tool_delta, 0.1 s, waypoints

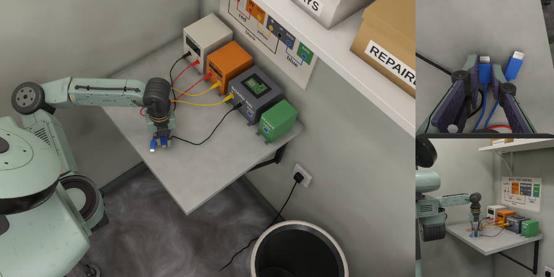R -111 1178 682, 0 100 0, -97 0 -24, 15. Base. Camera 1196, 2 86 50, 100 -3 0

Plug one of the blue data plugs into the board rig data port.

R536499499500500500485 B500500500
